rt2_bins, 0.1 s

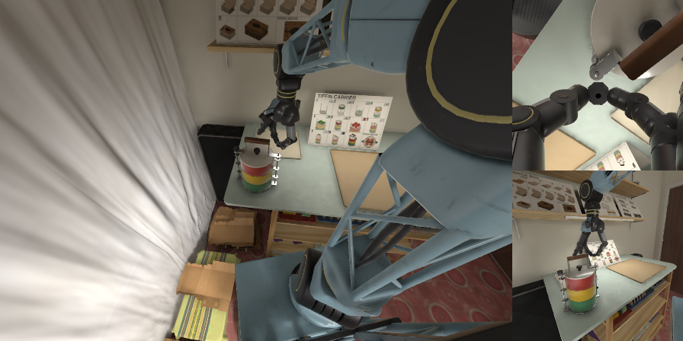R 528 1 273, 0 0 -100, 92 39 0, 18, tips 0 -21 175, 30 102 174, 0 20 177, -30 95 176. Base. Camera 18 189 697, 66 -12 -74, -18 -98 0

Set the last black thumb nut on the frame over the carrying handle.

0 128 128 123 129 127 128 249 128 128 128 128 128 128 128 128 128 128 128 128 128 128 128
